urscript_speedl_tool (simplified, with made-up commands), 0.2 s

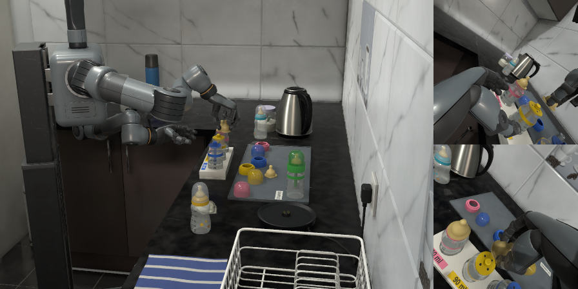R 26 567 1907, 1 100 2, 99 -1 13, 26, tips 17 25 123, 25 68 125, 6 66 124, -14 43 57. L -106 618 1931, 95 25 -17, -17 0 -98, 68, tips 16 -4 124, 27 -88 125, 6 -89 125, -13 -40 67. Base. Camera 727, 0 32 95, 100 1 0

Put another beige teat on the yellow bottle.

right: speedl(in_tool([0.035, -0.078, 0.033, 0.00, 0.00, 0.00]), a=5)
right: rq_move(226)
right: set_thumb([0.000, 0.000, 0.000])
right: set_index([0.000, 0.000, 0.000])
right: set_middle([0.000, 0.000, 0.000])
right: set_ring([0.000, 0.000, 0.000])
left: speedl(in_tool([0.000, 0.000, 0.000, 0.00, 0.00, 0.00]), a=5)
left: rq_move(74)
left: set_thumb([0.000, 0.000, 0.000])
left: set_index([0.000, 0.000, 0.000])
left: set_middle([0.000, 0.000, 0.000])
left: set_ring([0.000, 0.000, 0.000])
set_base([0.000, 0.000, 0.00])
